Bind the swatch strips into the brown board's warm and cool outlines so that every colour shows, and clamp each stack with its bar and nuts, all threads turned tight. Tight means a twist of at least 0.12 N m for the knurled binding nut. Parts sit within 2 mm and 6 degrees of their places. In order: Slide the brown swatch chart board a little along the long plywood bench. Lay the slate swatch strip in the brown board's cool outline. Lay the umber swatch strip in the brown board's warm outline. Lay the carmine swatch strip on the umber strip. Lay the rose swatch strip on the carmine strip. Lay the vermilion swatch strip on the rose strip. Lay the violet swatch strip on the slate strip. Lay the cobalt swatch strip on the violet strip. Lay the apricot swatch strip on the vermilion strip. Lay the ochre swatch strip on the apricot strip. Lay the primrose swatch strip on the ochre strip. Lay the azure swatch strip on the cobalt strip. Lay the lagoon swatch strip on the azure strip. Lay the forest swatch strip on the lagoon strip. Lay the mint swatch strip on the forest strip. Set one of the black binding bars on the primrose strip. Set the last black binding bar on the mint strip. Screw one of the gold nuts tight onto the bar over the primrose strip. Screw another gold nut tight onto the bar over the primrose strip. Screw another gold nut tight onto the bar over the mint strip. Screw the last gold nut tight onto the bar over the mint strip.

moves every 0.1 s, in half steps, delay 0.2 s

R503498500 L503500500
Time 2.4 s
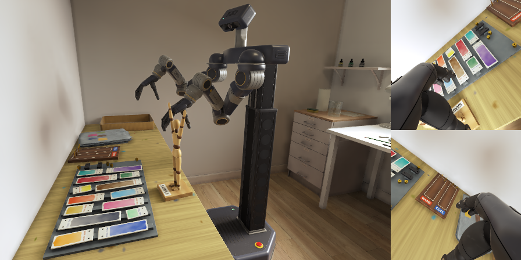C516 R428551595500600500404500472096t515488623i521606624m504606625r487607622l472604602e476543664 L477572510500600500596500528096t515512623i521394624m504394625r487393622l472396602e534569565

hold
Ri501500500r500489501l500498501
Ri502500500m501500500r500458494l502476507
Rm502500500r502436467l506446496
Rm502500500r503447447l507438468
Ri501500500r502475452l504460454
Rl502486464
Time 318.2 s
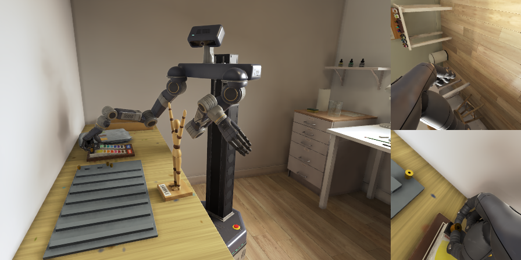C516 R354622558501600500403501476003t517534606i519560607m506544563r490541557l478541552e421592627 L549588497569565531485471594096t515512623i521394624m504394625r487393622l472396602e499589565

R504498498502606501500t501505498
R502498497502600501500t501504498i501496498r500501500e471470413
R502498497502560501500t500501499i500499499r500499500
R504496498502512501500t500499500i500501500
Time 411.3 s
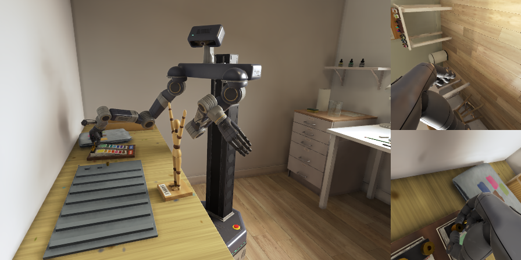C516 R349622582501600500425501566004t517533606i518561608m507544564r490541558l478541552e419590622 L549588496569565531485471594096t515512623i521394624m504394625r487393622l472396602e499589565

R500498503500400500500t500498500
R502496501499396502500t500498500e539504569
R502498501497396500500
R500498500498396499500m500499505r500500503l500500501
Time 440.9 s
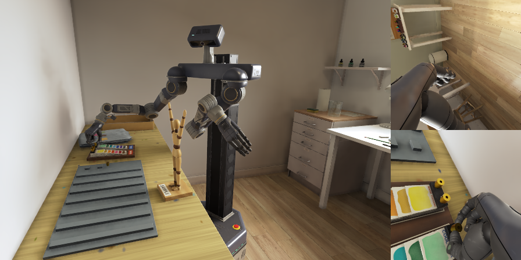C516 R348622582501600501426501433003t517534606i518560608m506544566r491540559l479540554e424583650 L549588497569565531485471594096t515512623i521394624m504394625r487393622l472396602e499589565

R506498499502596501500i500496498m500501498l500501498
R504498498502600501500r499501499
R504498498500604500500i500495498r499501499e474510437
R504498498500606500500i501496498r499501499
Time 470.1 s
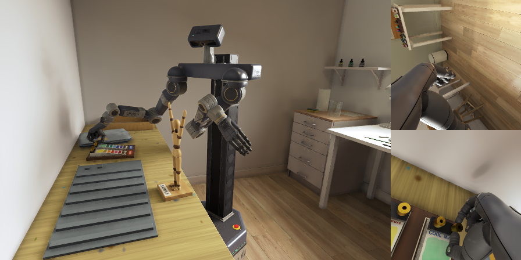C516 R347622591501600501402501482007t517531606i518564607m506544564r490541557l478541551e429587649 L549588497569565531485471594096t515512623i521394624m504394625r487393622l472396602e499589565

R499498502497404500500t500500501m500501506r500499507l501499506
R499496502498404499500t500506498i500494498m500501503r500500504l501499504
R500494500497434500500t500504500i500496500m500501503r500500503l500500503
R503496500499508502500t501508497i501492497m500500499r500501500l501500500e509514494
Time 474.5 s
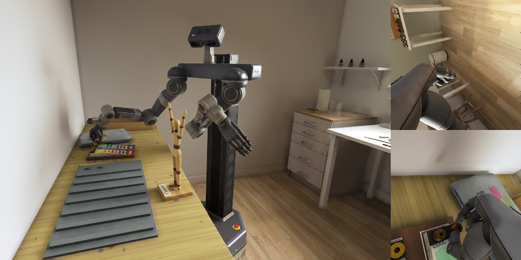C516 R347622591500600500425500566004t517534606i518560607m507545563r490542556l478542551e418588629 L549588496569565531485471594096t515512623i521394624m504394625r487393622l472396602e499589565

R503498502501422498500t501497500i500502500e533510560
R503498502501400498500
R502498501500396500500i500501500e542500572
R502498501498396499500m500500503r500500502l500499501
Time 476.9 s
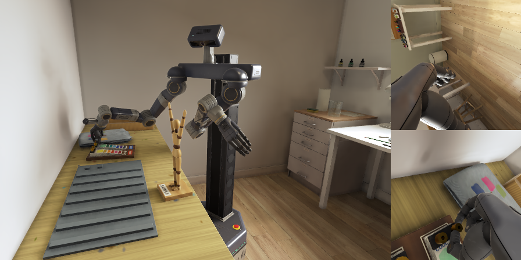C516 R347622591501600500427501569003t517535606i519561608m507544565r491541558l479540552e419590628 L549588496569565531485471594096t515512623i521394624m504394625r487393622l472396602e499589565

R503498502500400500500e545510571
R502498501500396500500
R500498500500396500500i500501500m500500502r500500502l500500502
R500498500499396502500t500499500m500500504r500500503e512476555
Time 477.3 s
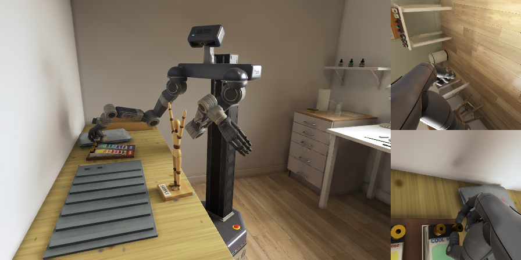C516 R347622591501600501400501505007t517531606i519563608m507544566r491540559l479540553e428591642 L549588497569565531485471594096t515512623i521394624m504394625r487393622l472396602e499589565

R499498502497400500500i499501500m500500505r499500503l500500503
R499496504498404499500t500502500i499497500m499500506r499500506l500499505
R499496502498404499500t501504499i500496499r500500504
R498498499497404500500t500501500i500498500r500500503
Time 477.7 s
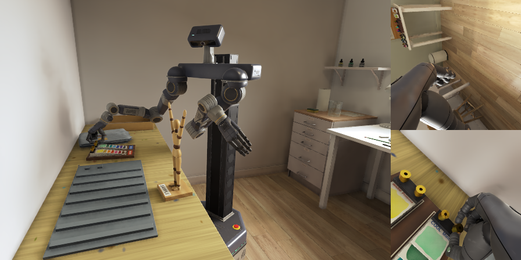C516 R346622591501600501419501442008t517531606i518564608m507543571r490540562l478540556e427585651 L549588497569565531485471594096t515512623i521394624m504394625r487393622l472396602e499589565

R501496498497430500500t501504498i501495497
R501496498497468500500t501510495i502489494m500500497r500500497l501501498
R503496500t502517491i503484490
Ri503485492l501501497
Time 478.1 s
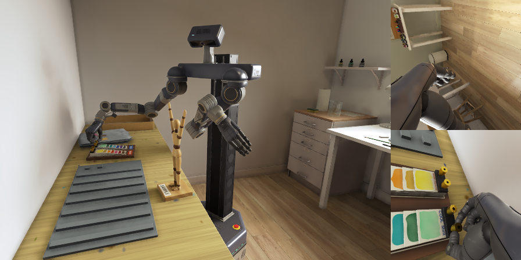C516 R346622591501600500465500406003t518534606i518560607m506543573r490540565l478539559e420579650 L549588496569565531485471594096t515512623i521394624m504394625r487393622l472396602e499589565

Rm500500497r500500497l501500498
R504498501502526501500t502514493i500486493m501500497l500500498
R503498502502564501500t503513493i502487493r500500497l500500498e534522517
R503500502502588501500t502511494i502489494m500500497r500500497l500500498
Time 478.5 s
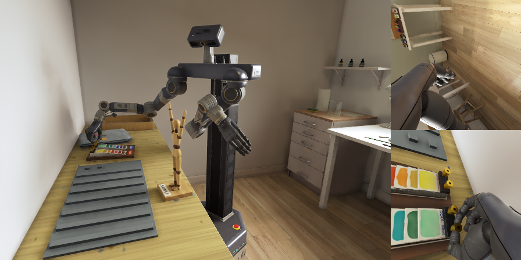C516 R346622591501600500463500407003t517534606i519560607m506543570r490540562l479540556e422580651 L549588497569565531485471594096t515512623i521394624m504394625r487393622l472396602e499589565

R504500501500596500500t502509495i502490495m500500497l500501498
R506500499500596500500t502508496i500492496m500500497r500501497l500501498
R504500498500598500500t502507496m500500497l500501498
R504498498500600500500m500501498l500501498e488522452
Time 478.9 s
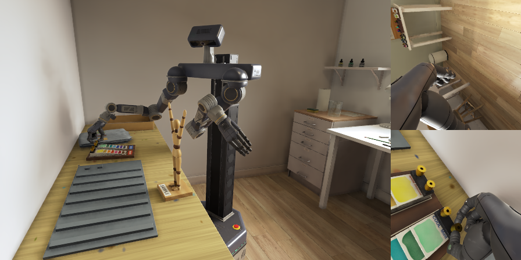C516 R346622591500600500414500449003t517534606i519561608m506543566r490540559l479540554e429587650 L549588497569565531485471594096t515512623i521394624m504394625r487393622l472396602e499589565

R504498498500604500500i500493497r499501499
R504498498503606500500t502507496i500494497m500501499e457500433
R504498498503606500500t502507497m500501499r500501499l500500499
R504498498503594500500t502504498i501496498
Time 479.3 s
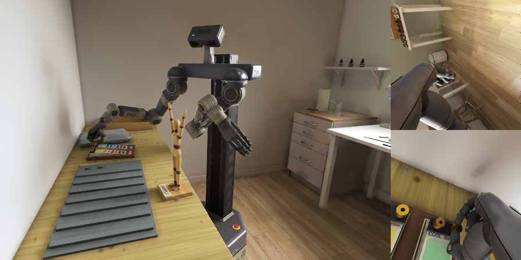C516 R346622591500600500405500532003t517534606i518560608m506544563r490542557l478542552e424590638 L549588497569565531485471595096t515512623i521394624m504394625r487393622l472396602e499589565

R504498498500554500500t500501500i500499500m500500501l501500500
R503498500500506500500t500499500i500501500m500499501r500499501l500500501e491492496
R503498500501454498500t500497501i500502500e515502538
R503498502501414498500t500497501i500502500
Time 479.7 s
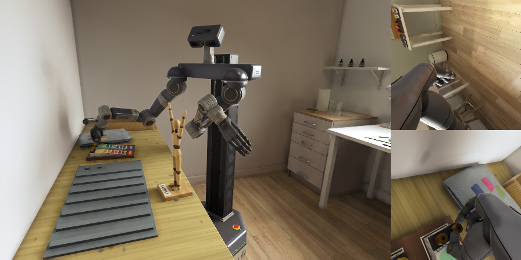C516 R346622591499600500427500569004t517534606i518561608m506545563r490542556l478542551e419589630 L549588496569565531485471594096t515512623i521394624m504394625r487393622l472396602e499589565

R503500502501398498500t500498500i500502500e546510570
R502498501500396500500m500500501r500500501
R500498500498396499500m500499505r500499503l501499503e526486563
R500498500498396499500m500499507r500499506l500499503
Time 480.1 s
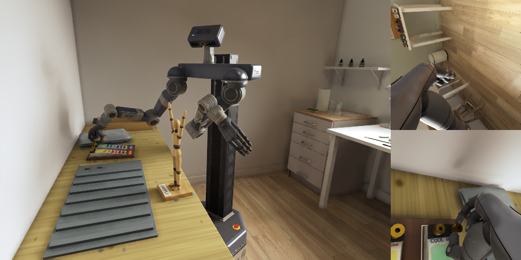C516 R346622591501600501401501513008t517531607i518563608m506544564r490541557l478542552e428590643 L549588497569565531485471594096t515512623i521394624m504394625r487393622l472396602e499589565

R499498502498400499500m500499507r500499504l501498505
R499498502497404500500t500503500i500497500m500501506r500500506l501498506
R500496500497404500500t501505498i501495498m500501503r500500503l501499504
R501496498498408499500t501502500i500498500m500501502r500500503
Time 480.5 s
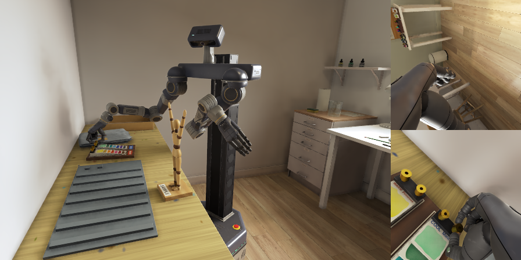C516 R346622591501600501425501434007t517531606i518563608m507543572r490540563l479539557e427584652 L549588497569565531485471594096t515512623i521394624m504394625r487393622l472396602e499589565

R501496498497462500500t501504498i501495498
R503496500499538502500t501511495i502489494m500500497r500501498l500500498e524528497
R506498502502582501500t501517490i503484490r500500497
R504496501500594500500t501515492i502486492l501500497
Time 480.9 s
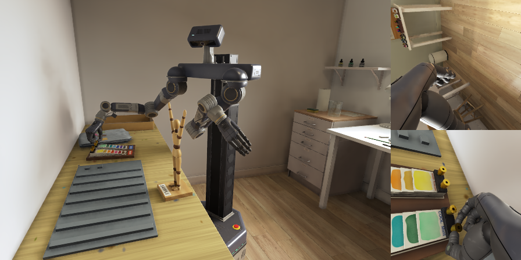C516 R346622591501600500450501414004t518533606i518560607m507544574r490540566l479539559e425582651 L549588496569565531485471594096t515512623i521394624m504394625r487393622l472396602e499589565

R503494500500598500500t502513493i502487493m500500497r500500497
R504494498500602503500t503511495i499490495m500500497r500500497l501501498
R502494497500606503500t504508496i496494496m500500497l500500498
R502494501502606501500t504506497i499495497m500500497r500500497l500500498
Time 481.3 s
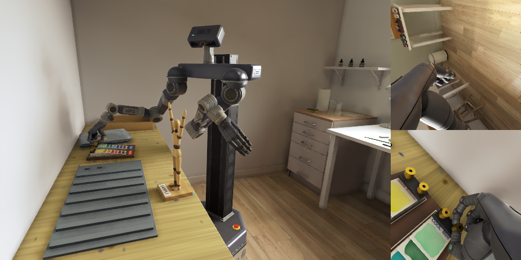C516 R347622591502600500406501467000t515536605i523558607m507544569r490540562l479539556e430591646 L549588497569565531485471594096t515512623i521394624m504394625r487393622l472396602e499589565

R502494501502606501500t502503498i500496498m500500497l500500498e456494434
R503494500502606501500t501502499i499498499m500500497r500501497l500501498
R503494500502588501500t501501499i500498499m500500499r500500499l500500499
R504494498502546501500t500501500i501499500m500500501r500500501l500500501
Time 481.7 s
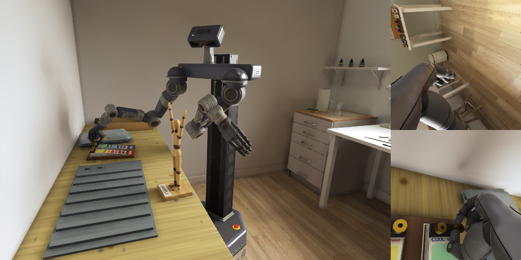C516 R346622591501600500411501545001t518535606i519559607m507544566r491540559l479540554e422591632 L549588496569565531485471594096t515512623i521394624m504394625r487393622l472396602e499589565

R503494500500496500500t500499500i501500500m500500502
R502496501500442500500t500498500i501502499e524506546
R503498502500408500500t500497500i500503499
R503498502500396500500e545508571
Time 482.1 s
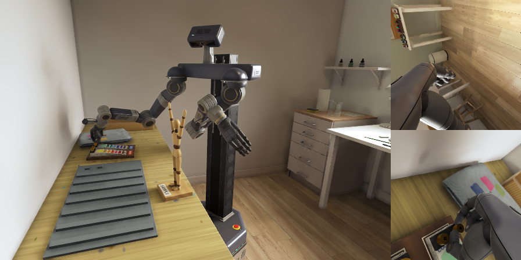C516 R346622591500600500421500561003t518534606i519560609m507544566r491540559l479540554e422591632 L549588496569565531485471594096t515512623i521394624m504394625r487393622l472396602e499589565

R502498501500394500500t500498500
R500500500498394499500t499499500m500500503r500500502l500500502
R501500498498396499500t499499500i499501500m500500505r500500503l500499504e505474552
R500498500497400500500m500500506r500500504
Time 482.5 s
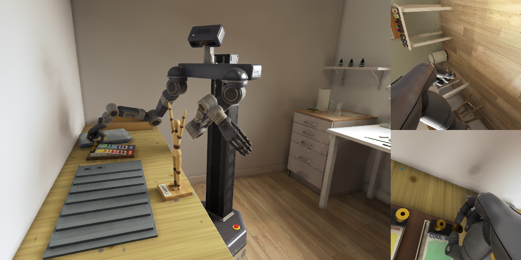C516 R346622591501600501401501489007t518531606i519563608m507544567r491540560l479540554e430591645 L549588497569565531485471594096t515512623i521394624m504394625r487393622l472396602e499589565

R500496503497404500500t500503500i499496500m500500505r499500505l500499504
R499496502497404500500t501506498i501494498m500500502r499500503l501500501
R498496499497408500500t500503500i500497500m500500502r500500502l500500501
R500496497497442500500t500505498i501496498m499500500r500501500
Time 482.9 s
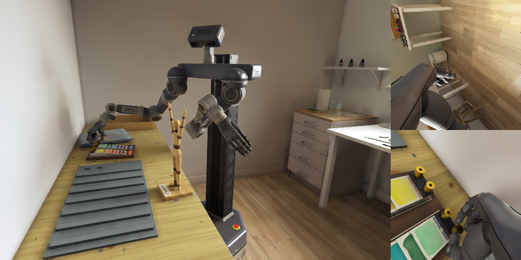C516 R346622591501600501442501419005t518532606i518561608m507544573r490540565l478539559e425583651 L549588497569565531485471594096t515512623i521394624m504394625r487393622l472396602e499589565

R500496497497478500500t500511495i501491495m500500497r500500497l500501498
R501496498t501516491i503487491l501501497
Rt501514493i502488493m500500497r500500497
R503498500500508500500i501488494m500500497r500500497l501501498
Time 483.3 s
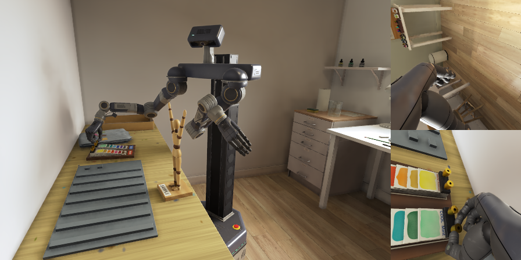C516 R346622591500600500465500406003t518533606i518560607m506544572r490540564l478539558e420580650 L549588497569565531485471594096t515512623i521394624m504394625r487393622l472396602e499589565

R507500500503542500500t500511494i498489494m500500497l500500498
R505500503503578500500t500509495i502491495m500500497r500500497l500500498e540526516
R503500502500592500500t499507496i501492496m500500497l500500498
R504500501500596500500m500500497r500501497l500501498
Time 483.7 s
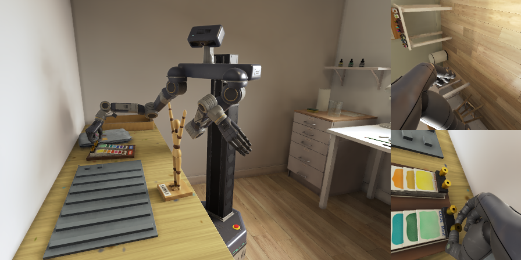C516 R346622591500600501446501416003t519534606i518560607m506544568r490540561l479540555e425583651 L549588496569565531485471594096t515512623i521394624m504394625r487393622l472396602e499589565

R506498499500598500500t500507497i501493497m500500497l500501498
R506498499500600500500t500506497m500500497r500501498l500501498
R504498501500602500500i501494497m500501498r500501498l500501498e483518448
R503500500502604501500t500505498
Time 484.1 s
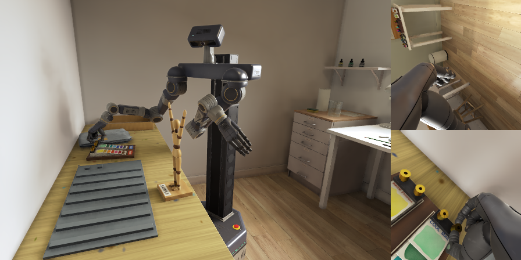C516 R346622591501600500404501473003t518534606i518560608m506544565r490541558l478541553e430590646 L549588497569565531485471594096t515512623i521394624m504394625r487393622l472396602e499589565

R503498500502606501500m500501499r499501499e454494430
R504498498503606500500r499502499
R504498498503580500500t500503499i500497499r500501500
R504498498500536500500t501500500i500501500r501499500
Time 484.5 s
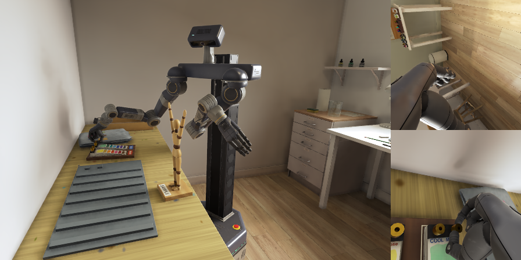C516 R347622591500600500413500549004t518533606i518560608m506545563r490542556l478542551e421590632 L549588496569565531485471594096t515512623i521394624m504394625r487393622l472396602e499589565

R503498500500484500500t501498500i500501500m500500501
R503498502501434498500t501497500i500503500e527508551
R502498504500406497500
R500500503498396499500e544506573
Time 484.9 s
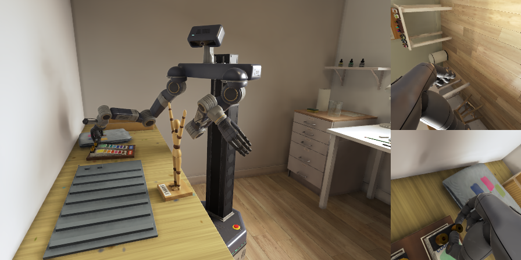C516 R347622591500600501414500552006t519532606i518561608m506545563r491541556l478542551e422590633 L549588496569565531485471594096t515512623i521394624m504394625r487393622l472396602e499589565

R500500500499394502500t499499500m500499504r499500503l500499503
R500498500499394502500m500499507r499499503
R503496500500396500500m500498508r500499507l501498506e503468551
R502496501498402499500m500500506r500499505l500499503
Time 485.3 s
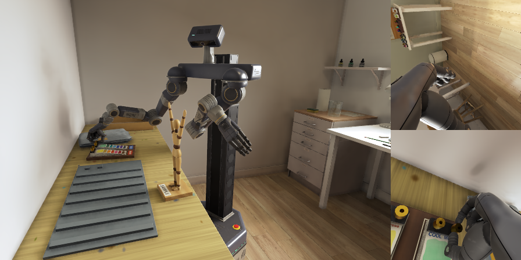C516 R346622591501600501403501476008t518530606i518563608m506544567r490541558l478541553e430590647 L549588497569565531485471594096t515512623i521394624m504394625r487393622l472396602e499589565

R499496502497404500500t500503500i500499500m500500505r500500506l501499505
R497496500497404500500t500508497i501492497m500501501r500500502l501499502
R500496497497422500500t500504500i500498500m500500502r500500503l501499503
R501496498497494500500t501508496i502491495m500500499r500501500l501500500
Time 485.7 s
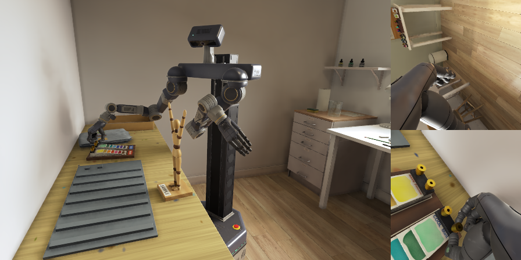C516 R346622592500600501437501423007t518531606i518563608m506543573r490540564l478540558e424581652 L549588497569565531485471594096t515512623i521394624m504394625r487393622l472396602e499589565

R504496501500562500500t502514493i503487492m500500497r500500497l500500498e530520514
R506496502502588501500t502516491i503485491m500500497r500500497l501500497
R506496499500592500500i502484491m500500497r500500497l501500497
R505498496499594502500t502514492i501485491m500500497r500500497l501501498
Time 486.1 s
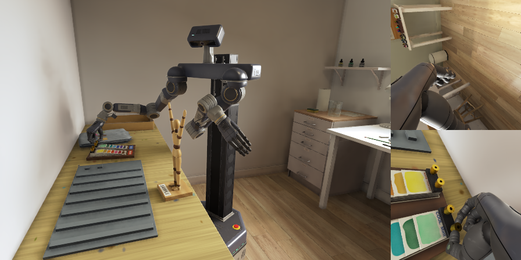C516 R346622592501600501431501428002t518535606i520561607m506544572r490540564l479539557e427584653 L549588497569565531485471594096t515512623i521394624m504394625r487393622l472396602e499589565

R505498496500598503500t501512493i503487492m500500497l500500498
R505498496502602501500t500510495i502489494m500500497r500500497l500500498e482518446
R503496495500604500500t500508496i501490495m500500497r500500497l500500498
R502498494500606500500t501507496i499491495m500500497l500501498
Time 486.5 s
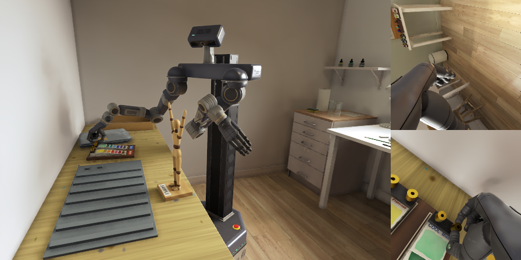C516 R347622592500600500400500492002t518535606i520561608m506544568r490540560l479539555e428590645 L549588497569565531485471595096t515512623i521394624m504394625r487393622l472396602e499589565

R502498497502606501500t501506496i501492496m500500497r500501498l500501498e446486420
R502496497502582501500t501504498i501496498m500500499r500501500l500500499
Rt500501500i500500501m500500502r500500501l500499501
R500496500501484498500t500499500i500502500
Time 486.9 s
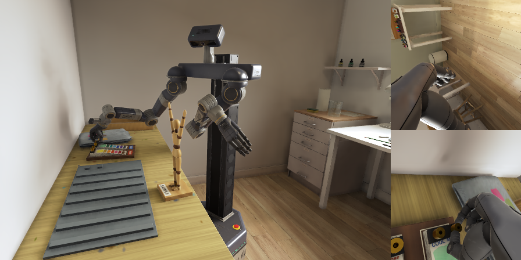C516 R347622591500600500422500563003t517534606i518560608m506544565r491540558l479540552e419589630 L549588496569565531485471594096t515512623i521394624m504394625r487393622l472396602e499589565

R500498503501434498500t501497500i500503500
R500498503500406500500t501498500e542512572
R502498501500398500500
R502498501500396500500e536492567
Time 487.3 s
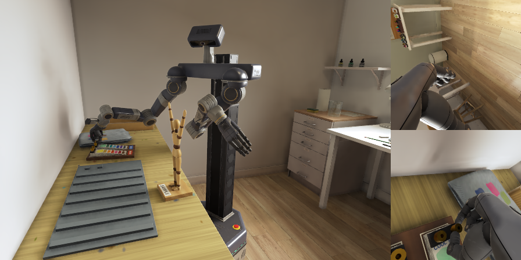C516 R347622591501600500410501543006t517532606i518562608m506544567r491540559l479539553e424590638 L549588496569565531485471594096t515512623i521394624m504394625r487393622l472396602e499589565

R502498501500394500500
R502498501497396500500t500499500m500500503r500500502l500500503
R500498500497402500500m500500505
R499496502497404500500t500501500i500499499m500500507r499500507l500500506
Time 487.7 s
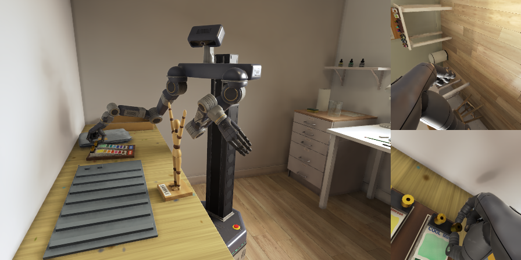C516 R346622591501600501406501467007t517531606i518563608m506544567r491540559l479539553e429587650 L549588497569565531485471594096t515512623i521394624m504394625r487393622l472396602e499589565

R499496502498404499500t501508497i501492496m500500503r499500504l501500503
R500496500497414500500t502517492i503485492m500500499r499501501l501501500
R501496498499448502500t503522487i504479487m500500497r500500497
Rt502518490i503482489m500500497r500500497l501500497e487488498
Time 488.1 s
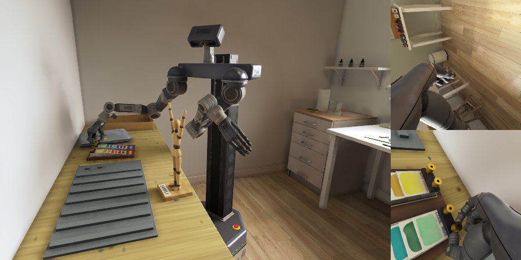C516 R346622591501600501451501413003t518535605i518562607m506543573r490540565l479539559e422579651 L549588497569565531485471594096t515512623i521394624m504394625r487393622l472396602e499589565

Rt502517491i502483490m500500497r500500497l500500498
Rt502516491m500500497r500500497l500500498
R503498500500510500500t502513492i502485491m500500497l500500498
R503500500500544500500t502511493i503486492m500500497r500501497l500501498
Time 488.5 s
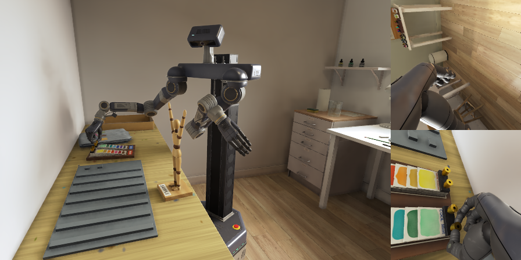C516 R346622591500600500464500407001t517536606i518562608m506544569r490540561l479540555e420577651 L549588497569565531485471594096t515512623i521394624m504394625r487393622l472396602e499589565

R504500498500576500500t501509495i502489494m500500497l500501498
R504500498500590500500t501508495i502490494m500500497r500501498l500501498
R505500496500592500500t501507496i501491495m500501498r500501498l500501498
R505500496502594501500i502492496m500501498
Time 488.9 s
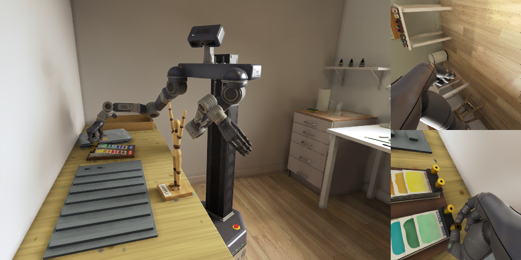C516 R346622591501600500431501427002t517535605i518561608m507544565r490541558l478541553e427583653 L549588497569565531485471594096t515512623i521394624m504394625r487393622l472396602e499589565

R505498496502598501500t502506497r500501499e498526462
R505498496500602500500i501493496m500501499r500502499
R503498495502604501500e467510435
R503498495502606501500
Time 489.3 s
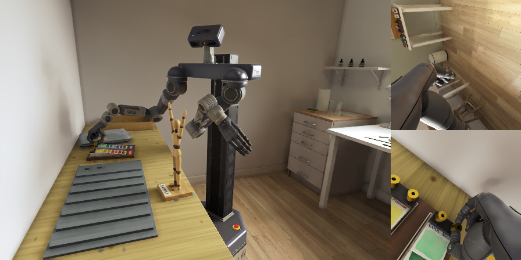C516 R346622591501600500400501501003t517535605i519561607m507545563r490542556l478542551e427589645 L549588497569565531485471595096t515512623i521394624m504394625r487393622l472396602e499589565

R502498497502606501500e447488419
R502498497502582501500t501503499i501497499
Rt500501500i500500501
R501496498500484500500t500498500i500502500
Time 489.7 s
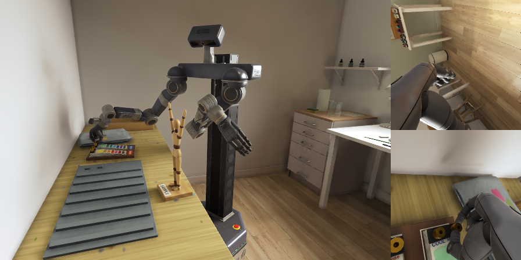C516 R347622591500600500422501563003t517535605i518560607m506545563r490543556l478542551e418588631 L549588496569565531485471594096t515512623i521394624m504394625r487393622l472396602e499589565

R500498500501434498500t500497500i499503500e527508551
R502498501501406498500
R503498502500396500500i500501500e544502573
R502498501499396502500m500499501r500499501l500500501
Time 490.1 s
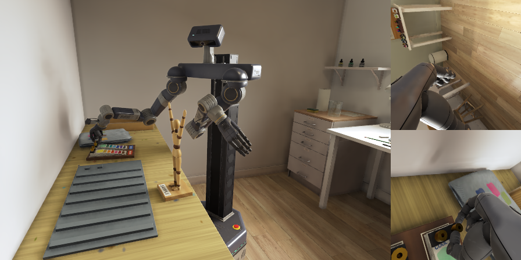C516 R346622590501600500409501543007t517532605i518563608m506545563r490543556l478542551e423589638 L549588496569565531485471594096t515512623i521394624m504394625r487393622l472396602e499589565

R499498502499398502500t500499501m500499505r500500503l501498503
R500498500500402500500m500498507r500499504l501497504e503468551
R499496502498406499500m500498508r500498507l500499503
R500496503498408499500t500503501i500496500m500500508r500497508l500499506
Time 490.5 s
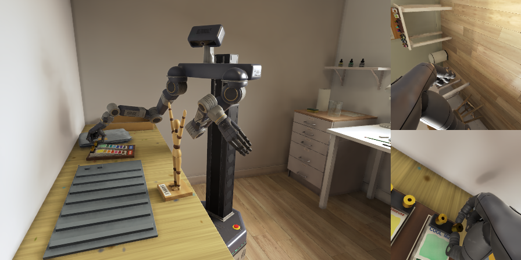C516 R346622591501600501405501467008t517531605i518564608m506544565r490543558l478540553e428585651 L549588497569565531485471594096t515512623i521394624m504394625r487393622l472396602e499589565

R499496502497406500500t501506498i501494498m500501504r500498505l501500504
R500496500497414500500t500503500i500497500m500501503r500500503l501500504
R501496498499478502500t501506497i501494497m500500499r500501500l501500500
R503498500500550500500t501511494i502488493m500500497r500500497l500500498e530534496
